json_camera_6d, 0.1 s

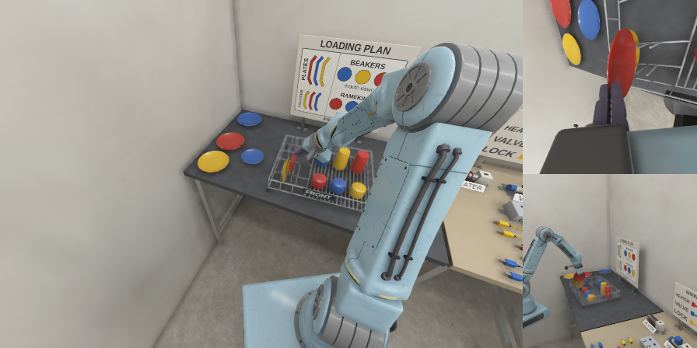R 136 -78 732, -51 25 82, 79 51 33, 2. Base. Camera 679, 0 -68 -73
{"arm": {"position": [0.136, -0.078, 0.732], "rotation": [0.333, -0.824, 0.459, 0.794, 0.508, 0.335], "gripper": 0.002}, "base": [0.000, 0.000, 0.000]}

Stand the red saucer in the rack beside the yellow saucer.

{"arm": {"position": [0.136, -0.062, 0.748], "rotation": [0.330, -0.823, 0.462, 0.802, 0.503, 0.323], "gripper": 0.000}, "base": [0.000, 0.000, 0.000]}
